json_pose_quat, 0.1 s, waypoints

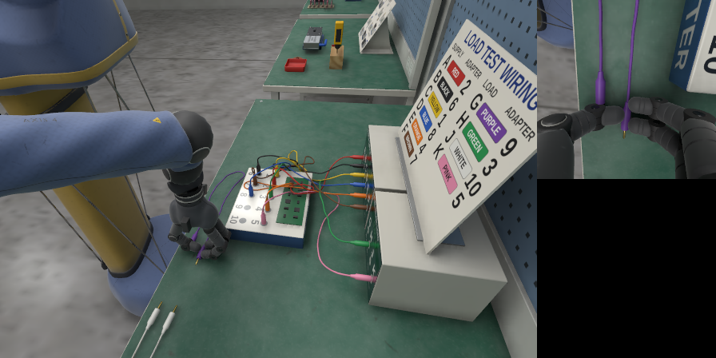R 432 -460 804, -4 -4 -100, 99 -15 -3, 4, tips 0 -14 158, 15 11 159, -15 13 160. Base. Camera 640 -906 1416, -5 76 -65, 100 2 -5
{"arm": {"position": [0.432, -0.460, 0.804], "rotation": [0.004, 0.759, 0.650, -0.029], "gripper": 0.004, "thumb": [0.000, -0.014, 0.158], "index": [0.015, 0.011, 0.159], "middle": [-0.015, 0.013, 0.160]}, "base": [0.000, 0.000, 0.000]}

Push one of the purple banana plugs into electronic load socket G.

{"arm": {"position": [0.432, -0.470, 0.824], "rotation": [0.002, 0.759, 0.650, -0.026], "gripper": 0.000, "thumb": [0.000, -0.011, 0.157], "index": [0.015, 0.009, 0.158], "middle": [-0.015, 0.009, 0.158]}}
